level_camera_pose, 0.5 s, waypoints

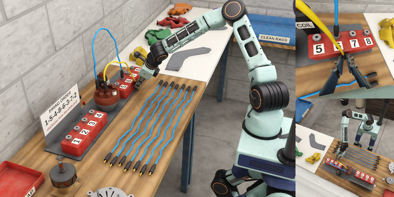R -63 879 1425, -36 83 42, 36 -30 88, 14. Base. Camera 924, -1 56 83, 100 2 0
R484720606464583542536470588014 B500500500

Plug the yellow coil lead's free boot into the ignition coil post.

R489707602460583539537476590000
